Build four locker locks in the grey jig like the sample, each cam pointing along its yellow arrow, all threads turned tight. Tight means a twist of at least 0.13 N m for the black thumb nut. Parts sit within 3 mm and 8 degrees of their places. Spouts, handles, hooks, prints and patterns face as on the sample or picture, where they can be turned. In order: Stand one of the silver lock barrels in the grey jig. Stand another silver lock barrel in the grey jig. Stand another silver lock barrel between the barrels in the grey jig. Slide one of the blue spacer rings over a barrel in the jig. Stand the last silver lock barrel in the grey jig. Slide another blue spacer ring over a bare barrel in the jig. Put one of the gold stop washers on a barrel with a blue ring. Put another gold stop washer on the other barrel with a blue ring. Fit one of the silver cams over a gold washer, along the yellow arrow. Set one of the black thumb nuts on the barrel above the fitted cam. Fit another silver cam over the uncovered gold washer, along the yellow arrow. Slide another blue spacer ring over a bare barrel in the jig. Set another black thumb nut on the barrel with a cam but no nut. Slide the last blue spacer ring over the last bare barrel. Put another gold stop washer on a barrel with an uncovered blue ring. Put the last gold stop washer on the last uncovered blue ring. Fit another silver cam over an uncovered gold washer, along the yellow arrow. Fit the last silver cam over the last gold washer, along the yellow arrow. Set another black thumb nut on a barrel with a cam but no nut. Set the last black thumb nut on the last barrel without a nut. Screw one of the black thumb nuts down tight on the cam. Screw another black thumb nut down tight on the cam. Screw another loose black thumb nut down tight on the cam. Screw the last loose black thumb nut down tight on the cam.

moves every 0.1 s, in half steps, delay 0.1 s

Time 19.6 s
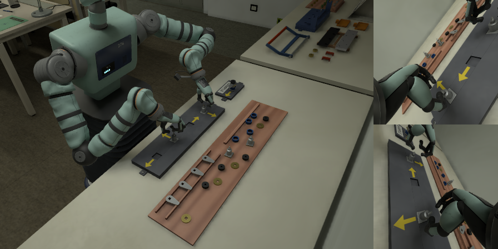C541 R476685454502600498600498504016t514519590i514560592m506536562e397686431 L510685496501600498433502574016t514480590i514441592m505463562e515650585

R489486446500508500500 L559486426500502500500i500499500
R489488437501508502500 L562492420500502500500
R488492435501510502500e481494483 L566496418
R487498438500512500500 L567498420499502498500
R488502444500510500500 L567496420499502498500
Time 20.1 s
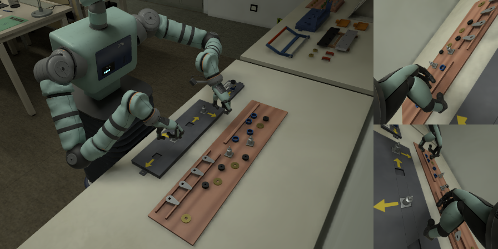C541 R474683438501600499600499496022t513515590i513563592m506536562e392683425 L527683475500600499434501575017t514481590i514440591m505463562e517650565

R490504450501510502500 L567496420501502497500
R491506457501510502500 L562502424501502497500
R492508466500510500500 L557506432
R493510476500510500500 L547510445499502498500
R494510482500510500500 L534514459
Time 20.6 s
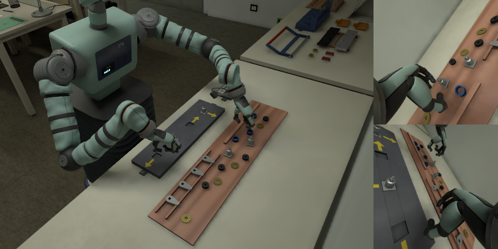C541 R471685426501600500599499487022t513515590i513563592m506536562e387683423 L545684455499600500436499576017t514481590i514440591m505463562e515647544

R497508490 L521516476
R499506498500504500500 L510514489
L502508496
hold
hold
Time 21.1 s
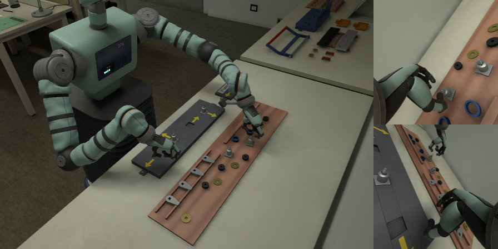C541 R471688424500600501598500482022t513515590i513563592m506536562e386684424 L549687449500600500436500577017t514481590i514440591m505463562e514647539

hold
hold
L500496504
hold
L498496504
hold
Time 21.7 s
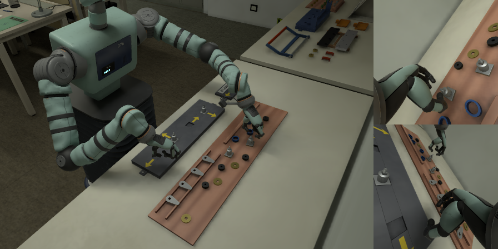C541 R471687424500600500598500482022t513515590i513563592m506536562e386684424 L549687450500600500436500577017t514481590i514440591m505463562e514648539

hold
hold
L498502501
L498508501
L498514501
L498518501
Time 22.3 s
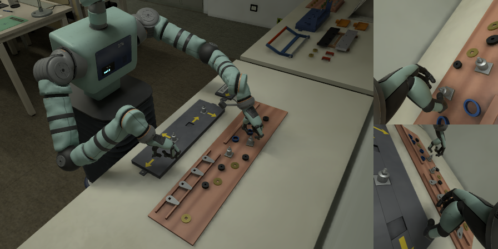C541 R471687424500600500598500482022t513515590i513563592m506536562e386684424 L549690450500600500436500577017t514481590i514440591m505463562e513649539

L498520501
L498518504
L497512502
L498508501
L498504501
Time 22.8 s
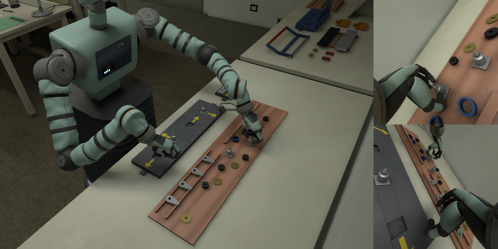C541 R471687424500600500598500482022t513515590i513563592m506536562e386684424 L549695450500600500436500577017t514481590i514440591m505463562e512651539

hold
L499498503
Lt500497500i500502500
Lt500495500i500505500
hold
Li500505500
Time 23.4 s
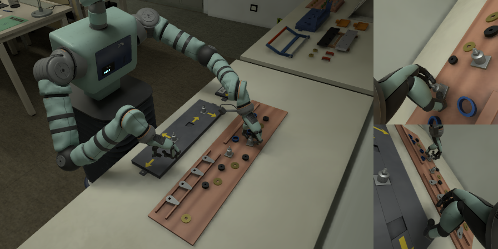C541 R471687424500600500598500482022t513515590i513563592m506536562e386684424 L549695450500600500436500577012t514478590i514443591m505463562e512651539

Li500505500
Lt500499500i500505500
Lt501498500i501505500
Lt500497500i500501500
Lt500499499i500501499
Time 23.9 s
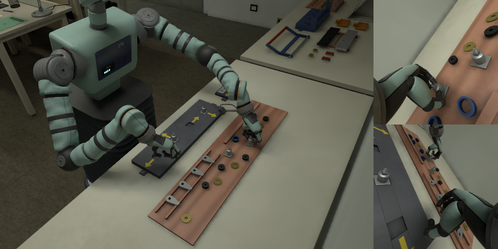C541 R471687424500600500598500482022t513515590i513563592m506536562e386684424 L549695450500600500436500577007t514476591i515448592m505463562e512651539

Lt500497498i500503498m500500498
L498496501t500496498i501506497m500500497
L497488502
R498496501 L495480503t501494498i501506498m500500497
L488470507i501506498
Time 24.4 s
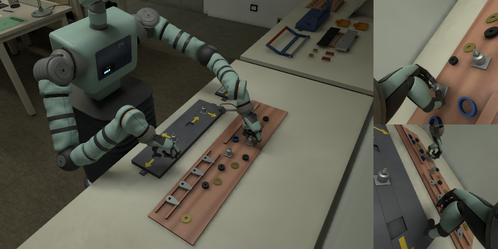C541 R471687424500600501598500482022t513515590i513563592m506536562e386684424 L549694450500600500436500577006t514475590i515449591m505463559e512650539

L476464514501502502500m500500497
L451468526499506503500
L427474538498508504500
L415484545499508505500m500500498e511510554
L408494549500510507500
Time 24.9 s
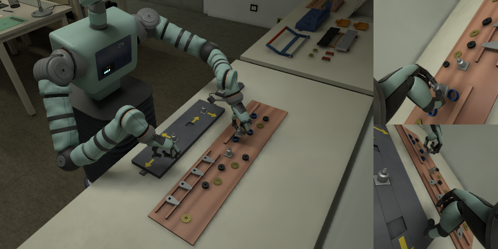C541 R471687424500600501598500482022t513515590i513563592m506536562e386684424 L534687457498600498440500580006t515475590i515449592m505463556e515652550

L405498548501512509500
L404498546498514508500m500499498
L405498548498514508500
L407498547501512509500
L412500544501512509500
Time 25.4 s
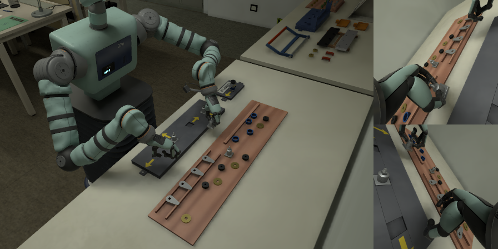C541 R471687424500600501598500482022t513515590i513563592m506536562e387684424 L508687470492600497450498586007t515475590i515449592m505462553e515655563

L419502540500512507500
L432506535500510507500
L448508526501508506500
L468510516
L483512507
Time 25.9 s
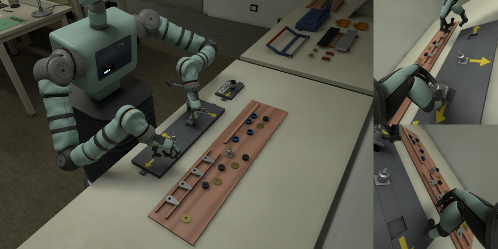C541 R471687424500600500598500482022t513515590i513563592m506536562e387684424 L492689478487599498457496590007t515475590i515449592m505462553e513658569

hold
hold
hold
L499500503497502499500
L499504503495504499500
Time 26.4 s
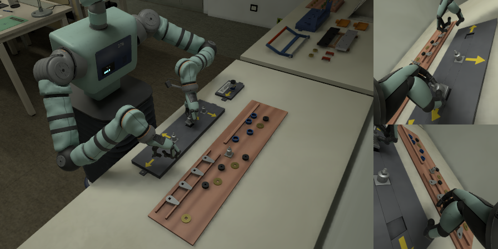C541 R471687424500600500598500482022t513515590i513563592m506536562e387684424 L492690478487599497457497590007t515475590i515449592m505462553e513660569

L499504503495502499500
L498502501496502498500
L498502501497502499500
L498504501
L501502502
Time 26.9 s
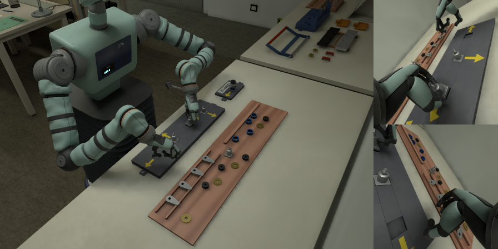C541 R471687424500600500598500482022t513515590i513563592m506536562e387684424 L492692478487599494459500591007t515475590i515449592m505462553e512661571

L504500502
L503502501
L498504501501500497500
L496504500501500490500t500495498i501507496
L493502500502500483500
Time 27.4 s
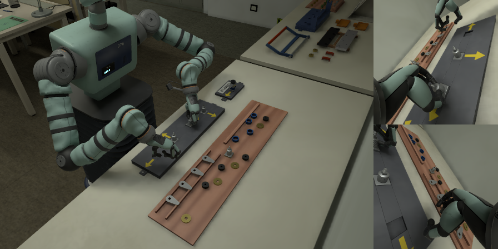C541 R471687424500600500598500482022t513515590i513563592m506536562e387684424 L492694478491599495459501591007t515475590i515449592m505462553e511662571

L493500500503500482500
L494498501503500485500
hold
hold
L498498501t500496499i501505498
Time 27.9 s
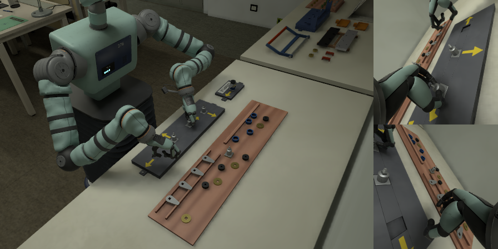C541 R471687424500600500598500482022t513515590i513563592m506536562e387684424 L492694478501600497459504591007t515475590i515449592m505462553e511663569

Lt500499499i500502499
Lt500501500i500499500
Lt500502500
Lt500503500i500498500
Lt500503500i500498499
Lt499504500i499494500m500500501
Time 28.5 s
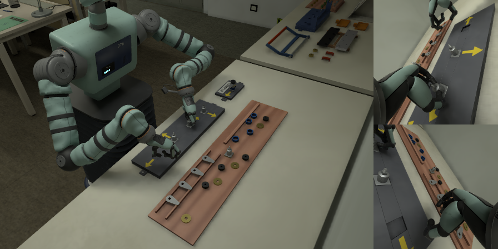C541 R471687424500600500598500482022t513515590i513563592m506536562e387684424 L492694478501600497459504591010t514477590i515447592m505462553e511663568

Lt499502500m500501505
Lt500501500m500500505
Li500499500m500500505
Rt501503500i501497500 L498494501m500500505
R504490502i500497499 L498484501
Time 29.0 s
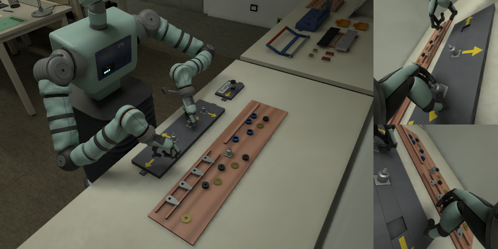C541 R471687424500600500598500482021t513515590i513563592m506536562e387684424 L492694478501600497459504591015t514480590i514442592m505463558e511663568

R512484505t500502500i500498500 L501470502m500501503
R527480507i500498499 L507456500
R545480511500502500500t500503499i501496499m500500499e554490505 L519448496t500502500i500497500m500500501
R564482514500504500500t500499500i500499500m499500500 L543460491500502500500t499505500i499495500
R576486518500504500500t501500500i500501500 L571474486
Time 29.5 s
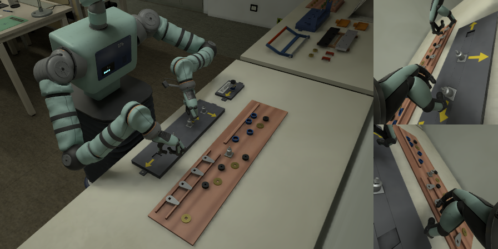C541 R479684425500600501598500481016t514519590i514558591m506536562e398681424 L495685477501600497460504591016t514481590i514440592m505464562e515656567

R581492520497504499500 L588486481501504502500
R584496521i500501500 L595492480503508501500
R586496520499504498500 L596494479502508499500
R585496518 L596496479499508498500
R583496519501504497500 L596496479499508498500
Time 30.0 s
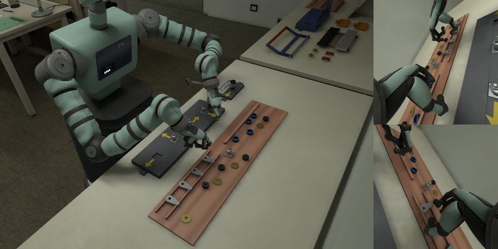C541 R503683430499600500597501478017t514519590i514560591m505536562e418673429 L521683471500600499465501594022t513485590i513437592m505463563e517650567

R579498521 L595500480502506499500
R570502517499504498500 L588502481502506499500
R561506513e544462512 L578506482499508498500
R548508511499502498500e533462501 L561510485499508498500
R535510508e523472503 L545514490502506499500
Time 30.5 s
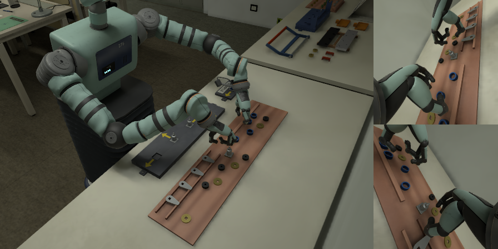C541 R523685435499600500597501475017t514519590i514560591m505536562e431663433 L546684466499600499472501596022t513485590i513437592m505463563e518648558

R519510505501502497500e513482502 L526514494
R508508502e505488497 L510512497501502497500
L502504499
R497498499
hold
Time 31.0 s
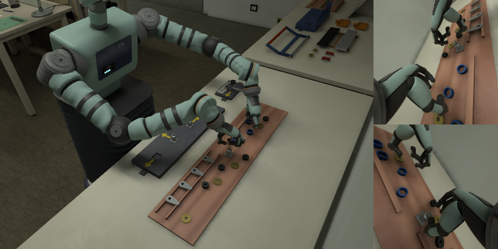C541 R527687436500600500596500474017t514519590i514560591m505536562e433661433 L551688465500600500475500597022t513485590i513437592m505463563e517648555

hold
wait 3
R496494500 L495496499
hold
L497496499
hold
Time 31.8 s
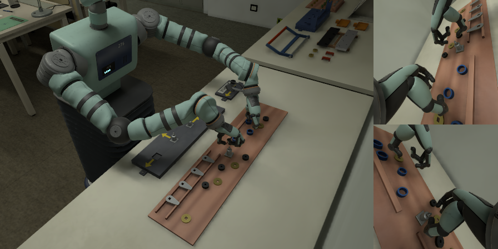C541 R527687436500600500596500474017t514519590i514560591m505536562e433661433 L551688465500600500475500597022t513485590i513437592m505463563e517648555

hold
R497502502 L496504500
R497508502 L496512500
R497516499 L498522501
R497520499 L498528501
R497520502 L498530501
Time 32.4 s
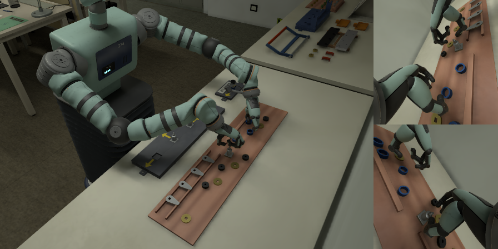C541 R527690436500600500596500474017t514519590i514560591m505536562e432662433 L551692465500600500475500597022t513485590i513437592m505463563e516651554

R497518502 L498526501
R498512501 L497520502
R498508501 L497512502
L497506502
R497500499 L497502499
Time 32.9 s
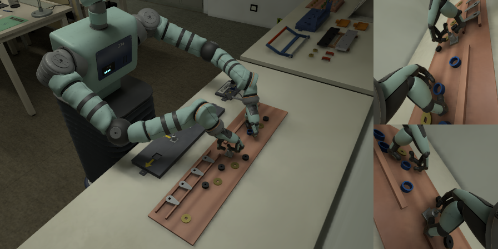C541 R527695436500600500597500474017t514519590i514560591m505536562e432663434 L551698465500600500475500597022t513485590i513437592m505463563e515654554

hold
hold
Rt500503500i500498500 Lt500498500i500503500
Rt500505500i500496500 Lt501496500i501505500
Ri500496500 Lt501496500i501505500
Ri500496500 Lt501496500i501505500
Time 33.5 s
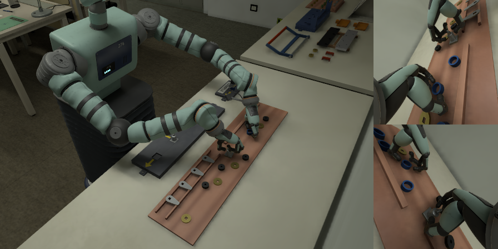C541 R527695436500600500596500474013t514522590i514558591m505536562e432663434 L551699465500600500475500597018t514483590i514440592m505463563e515654554

Rt500502500i500496500 Li500505500
Ri500496500 Lt500498500i500505500
Rt500502500i500495500 Li500501500
Rt500503500i500495500 Li501502499m500500499
Rt500499500i500499500 Lt500497499i501504498m500500497
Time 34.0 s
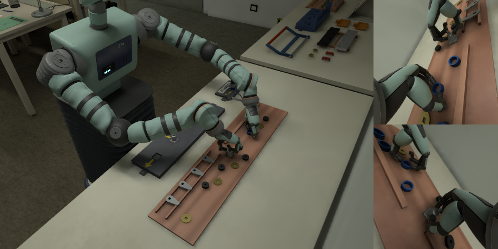C541 R527695436500600500596500474007t514524591i515553592m505536562e432663434 L551699465500600500475500597014t514480591i514444592m505463562e515654554

Rt500501499i500498499 Lt500496498i501506497
Rt501504498i501496498m501500498 Lm500500497
Rt501506497i501495497m501500497 Lt501494498i501507497m500500497
Li501507498
R496490500t500506498i501494498m500500497 L497490502m500500497
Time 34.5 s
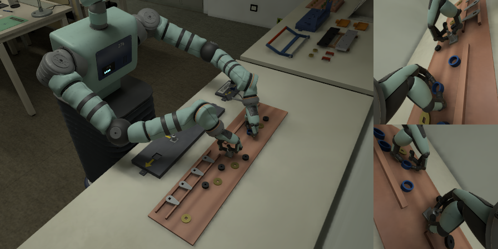C541 R527695436500600500596500474006t515525590i515552591m506536559e432663434 L551699465500600500475500597012t514478590i515445591m505463558e515654554

R494480501m500500497 L497480502t500495498
R485470502 L496464500
R470462501t501506498i501494497m500500497 L489450502m500500498
R441466498503502501500 L469438506
R413476498505504501500 L444436512
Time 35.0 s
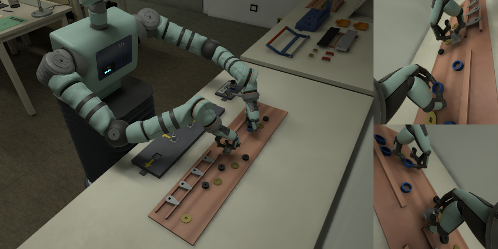C541 R523689436500600500596500474006t514525590i515551592m506536555e427666431 L550691465500600500475500597011t514478591i515445592m505463555e517650556

R397486498505504501500m500501498 L418450518m500499498
R392494498505504501500 L401470521
R391498499506504503500 L393486523
R391498496507504505500e421530476 L391496524
R391498496507504505500 L391498524
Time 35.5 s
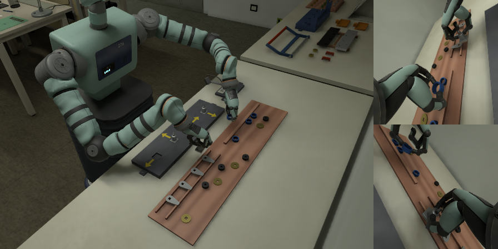C541 R495687435500600506595502470006t515525590i515551592m506537553e406678425 L526681470501600500474501597012t514478591i515445592m505462553e518649567

R392498498506504503500 L391498524
R397500498506502503500 L396500524e492518502
R404504498506502503500 L405502520
R421506500506504503500 L421502516
R442508499 L439506515
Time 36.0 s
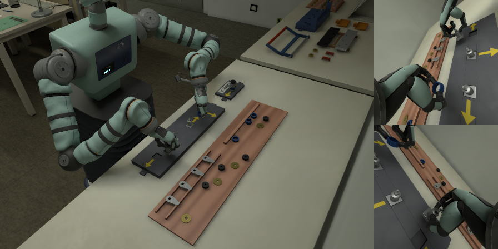C541 R467687434499599511594505467006t515525590i515551592m506537553e383682422 L498682476501600500474501597012t514478591i515445592m505462553e516653567

R465512500504502502500 L462508510
R484512500 L481508504
R494506501 L494504501
hold
hold
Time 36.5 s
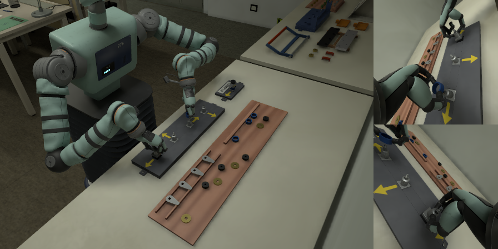C541 R461690434498599514594506466006t515525590i515551592m506537553e377683422 L491684477500600500475500597012t514478591i515445592m505462553e515655567

hold
hold
hold
R499498503 L499498503
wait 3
R500498500 L499504503
R500500500499502498500 L499514503502500499500
R498500501499504498500 L499518503
